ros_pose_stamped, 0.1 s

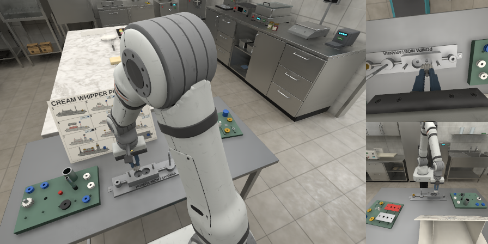R 439 148 120, 0 1 -100, 1 100 1, 11. Base. Camera 0 119 715, 68 -27 -68, -37 -93 0
pose: {position: {x: 0.4394, y: 0.1483, z: 0.1203}, orientation: {x: -0.005, y: -1.000, z: -0.003, w: 0.001}}
gripper: {position: 0.0105}
base: {forward: 0.0000, left: 0.0000, turn_left: 0.000}

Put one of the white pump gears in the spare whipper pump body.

pose: {position: {x: 0.4403, y: 0.1449, z: 0.0930}, orientation: {x: -0.005, y: -1.000, z: -0.001, w: 0.001}}
gripper: {position: 0.0000}
